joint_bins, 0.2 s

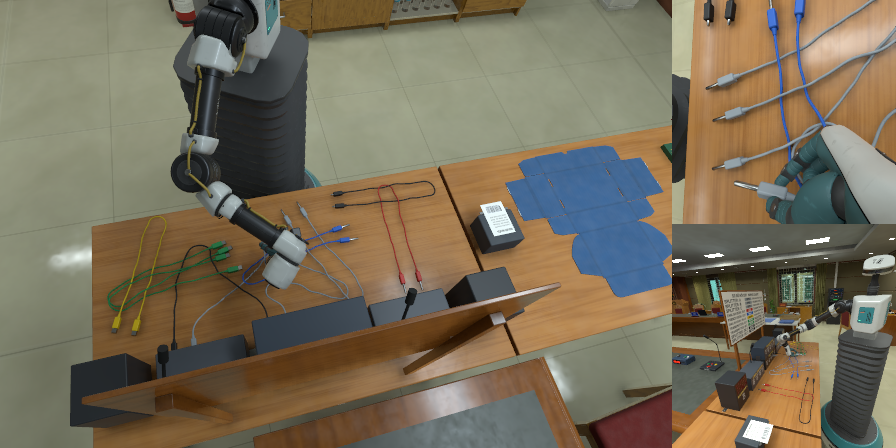R joints -3 57 74 82 -102 -8, 202 -494 75, -79 39 -48, 59 28 -76, 2, tips 16 34 124, 16 58 126, 6 45 63, -10 43 56, -22 42 51. Torso joints 433. Base. Camera 441 -945 1231, -5 45 -89, 96 27 8

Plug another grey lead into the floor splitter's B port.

132 124 129 112 124 155 0 128 128 128 128 128 128 128 128 128 128 128 128 128 128 128 128 128 128 128
